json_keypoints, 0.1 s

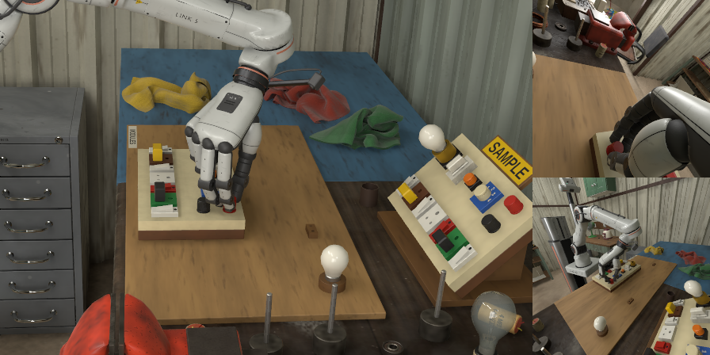R 576 -242 79, 0 0 -100, -83 -56 0, 10, tips 23 51 176, 34 84 178, 9 80 178, -14 61 80, -31 59 72. Base. Camera 56 -1556 755, 37 83 -41, 92 -38 6
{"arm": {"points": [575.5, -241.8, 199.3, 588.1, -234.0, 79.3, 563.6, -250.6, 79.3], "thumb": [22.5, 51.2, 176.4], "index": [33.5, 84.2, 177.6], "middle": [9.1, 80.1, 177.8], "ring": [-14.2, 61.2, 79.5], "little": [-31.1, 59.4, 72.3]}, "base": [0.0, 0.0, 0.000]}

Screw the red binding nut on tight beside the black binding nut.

{"arm": {"points": [575.5, -241.5, 199.5, 584.0, -236.3, 79.5, 567.5, -247.6, 79.5], "thumb": [22.5, 52.6, 175.9], "index": [33.6, 83.2, 177.1], "middle": [8.9, 79.6, 177.3], "ring": [-14.4, 61.7, 79.2], "little": [-30.5, 59.4, 72.4]}, "base": [0.1, -0.2, 0.000]}
